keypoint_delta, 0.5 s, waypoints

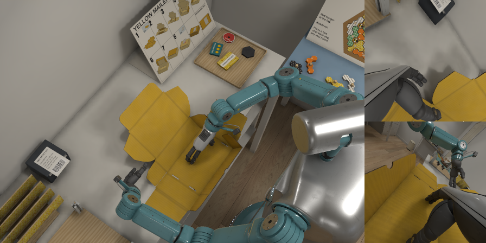R 98 1550 682, -1 100 -2, -74 -2 -68, 96, tips 16 -11 122, 21 106 124, 4 108 125. L -141 1478 581, 44 22 87, 52 -85 -5, 73, tips 15 -3 124, 21 -91 125, 4 -91 125. Base. Camera 2365, 1 88 47, 100 -1 0

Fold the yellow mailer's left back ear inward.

R498518498507493502520506513t498504501i500500500m500495503 L543486540522530483493506498t500500500i500500500m500500500 B500500500
